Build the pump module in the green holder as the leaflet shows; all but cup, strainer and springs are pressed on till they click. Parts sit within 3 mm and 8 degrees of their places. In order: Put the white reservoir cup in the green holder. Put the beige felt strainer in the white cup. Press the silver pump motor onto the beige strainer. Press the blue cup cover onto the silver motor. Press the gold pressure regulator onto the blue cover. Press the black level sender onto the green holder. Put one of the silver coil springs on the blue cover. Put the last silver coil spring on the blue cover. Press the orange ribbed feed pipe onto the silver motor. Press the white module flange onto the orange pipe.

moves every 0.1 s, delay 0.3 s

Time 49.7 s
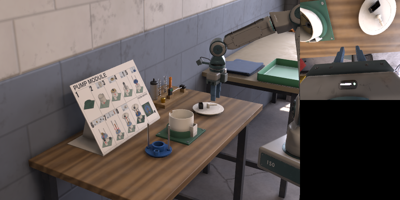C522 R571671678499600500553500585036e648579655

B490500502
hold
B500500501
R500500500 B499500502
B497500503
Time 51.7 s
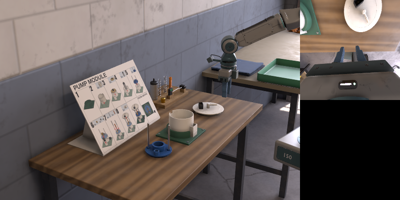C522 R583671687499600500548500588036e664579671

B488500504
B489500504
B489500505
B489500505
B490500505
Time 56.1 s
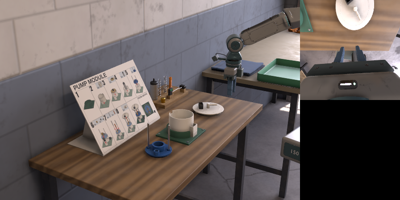C522 R590671693499600500546500589036e671579679

R501500500 B516499444
B518499437
B519499433
B521499427
R500500501 B522498422
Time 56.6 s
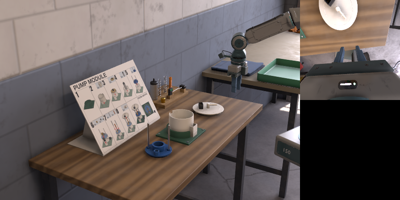C522 R598671703499600501560500580036e675579676

B524498417
B524498414
B525498413
B525498410
B526498409
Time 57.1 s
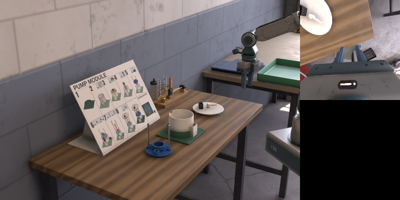C522 R613671716499600501579500561036e680579669

B526498409
B526498409
B525497410
B525498412
B524498416
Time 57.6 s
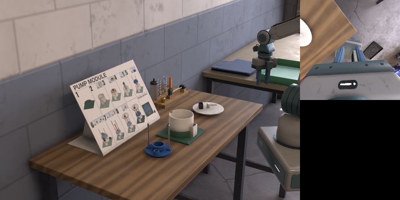C522 R632671724500600501593500537036e684579660

B523498421
B522498423
B521498429
B519498435
R499500500 B517498441
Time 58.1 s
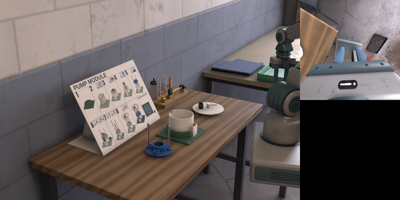C522 R657671726500600501600500504036e685579650

B515499447
B513499454
B511499461
B509499468
B507499476
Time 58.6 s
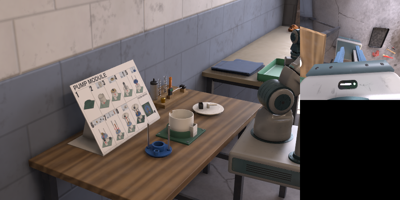C522 R672671724500600501599500483036e683579642

B505499484
R499500501 B502499492
hold
hold
hold
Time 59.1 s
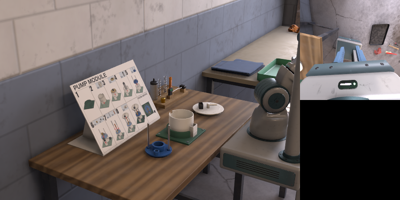C522 R678671722500600501597500474036e682579639

hold
R493500500500499500500 B500500500
R485500500500497500503
R470499501500494500500
R458498502500491500503
R448498502500489500500
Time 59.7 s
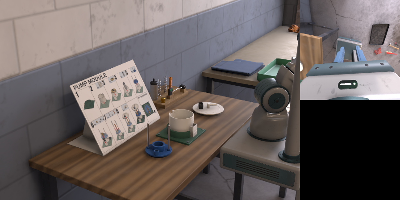C522 R678671722500600501597500474036e681579639

R444498502500489500500
R442499502500489500500
R442499503500489500503
R442498503500488500500
R442498504500488500500
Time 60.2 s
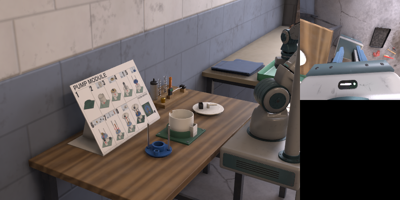C522 R657670722500600501599500489040e676575644

R443498504500488500500
R443499505499488501504
R443499505499488501500e485504531
R443499506500489501500e483505533
R442499506500489500500
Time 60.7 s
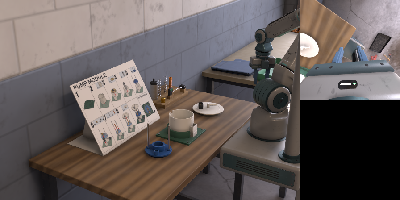C522 R627670724501600501600499510043e667572655

R442498507500488500503
R442498508500488500500
R443498508500488501500
R443499508500488501500
R443499508500488500503
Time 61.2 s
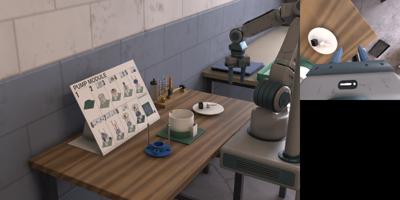C522 R598669726501600500596499530050e657573671

R443499508501489500500
R443499508501489500500
R443499509500488500500
R443499510500488500504
R443499510500488501500
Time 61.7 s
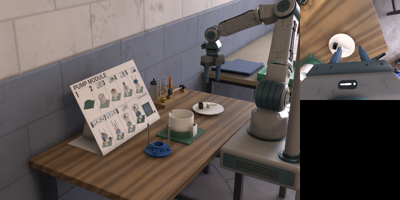C522 R569668730501600500587499549053e641579688

R443498510501488501500
R443498510500488500500
R442499510500488500503
R443500510500489500500
R444500510501489501500
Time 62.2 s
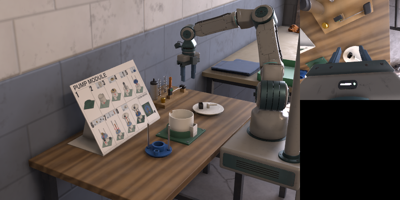C522 R541668734500600500576500565057e620588701

R446501510501489501500
R452504509501490500500
R465506507501493500500
R479506504501496501500
R492504502500498501500
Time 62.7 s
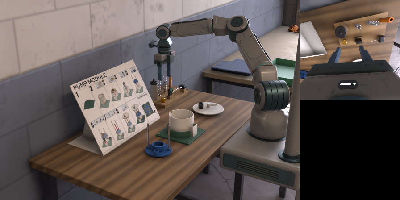C522 R512668739500600500561500579060e594601707

hold
hold
hold
hold
R499505501
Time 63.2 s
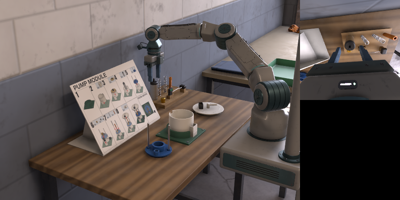C522 R502670741500600500555500583060e583608706

R498512501
R498522502
R498528502
R499526501501500500500
R499519500
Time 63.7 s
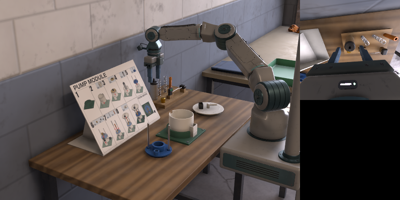C522 R502672741500600500555500583060e583608707

hold
R500503500
hold
hold
hold
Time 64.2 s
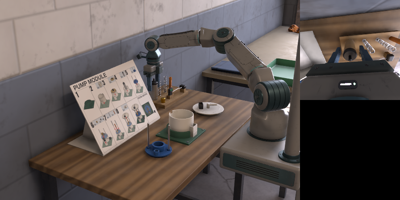C522 R501683741500600501555499583060e583613709

R500499500500500500460
R500499500500500500460
R500500500500500500461
hold
R500496500
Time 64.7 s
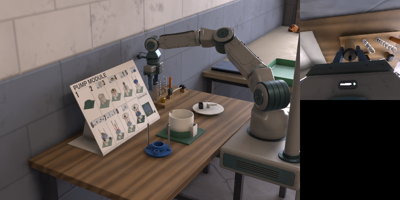C522 R501683741500600501555499583039e583613709

R500490500
R500479497
R502468492
R505463480
R508466465
R510474452
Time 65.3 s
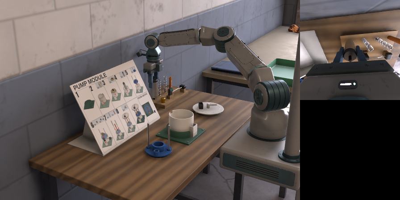C522 R501678741500600501555500583038e583611708

R511480446
R512485444
R513488443
R513490442
R513490443
